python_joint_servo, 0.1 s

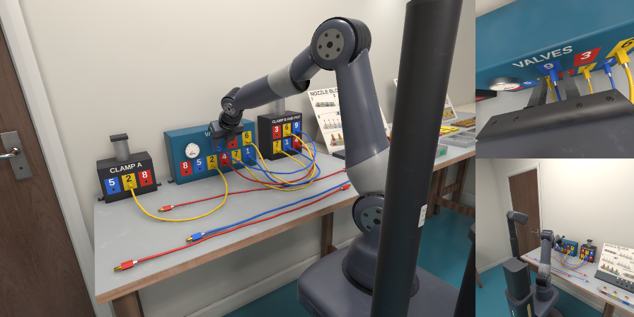R joints -19 24 83 -24 34 34, 620 139 130, 67 -1 -74, -1 -100 0, 32. Torso joints 343. Base. Camera -254 509 398, 85 -42 -33, -47 -88 -7
arm.servo_j([-0.330, 0.416, 1.455, -0.411, 0.599, 0.599])
arm.gripper.move(0.032)
torso.move(0.343)
base.move(0.000, 0.000, 0.000)

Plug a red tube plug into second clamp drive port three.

arm.servo_j([-0.318, 0.317, 1.521, -0.450, 0.655, 0.668])
